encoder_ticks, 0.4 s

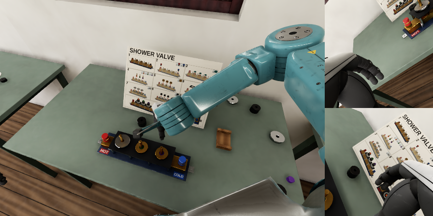R joints 90 32 -112 129 37 -87 114, 400 -112 163, 1 1 -100, 99 -15 0, 70, tips 15 4 125, 24 89 125, 6 90 125. L joints 54 99 -82 125 72 -25 7, 341 390 154, 0 0 -100, -90 44 0, 56, tips 15 -11 124, 24 -82 126, 6 -83 125. Torso joints 409. Base. Head -19 50. Camera 111 -24 621, 61 -20 -77, -32 -95 0
3073,2415,777,3512,2473,1056,3350,70,15,4,125,24,89,125,6,90,125,2666,3178,1120,3468,2862,1762,2132,56,15,-11,124,24,-82,126,6,-83,125,409,0,0,2048,1837,2617

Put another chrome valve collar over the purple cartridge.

3064,2582,720,3596,2435,1008,3459,71,15,3,125,24,89,125,6,90,125,2667,3178,1121,3469,2861,1760,2132,56,16,-11,124,24,-82,126,6,-83,125,409,0,0,2048,1837,2617
